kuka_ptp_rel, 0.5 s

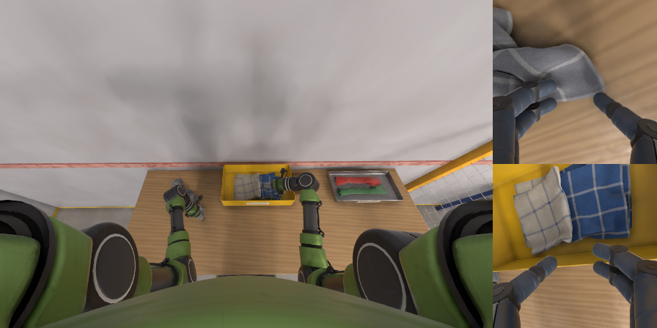R joints 6 -11 109 56 -87 89, 444 -131 173, 21 25 -94, -9 -96 -27, 39, tips 0 -29 146, 12 28 147, -12 28 147. L joints 20 -7 87 22 -110 37, 350 281 28, 4 4 -100, -56 -83 -5, 41, tips 0 30 145, 12 -28 147, -12 -28 146. Torso joints 837. Base. Head 0 58. Camera 101 0 978, 53 0 -85, 0 -100 0

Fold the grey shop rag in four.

L: PTP_REL {A1 0.14, A2 1.11, A3 -3.22, A4 -0.16, A5 1.39, A6 -0.81}
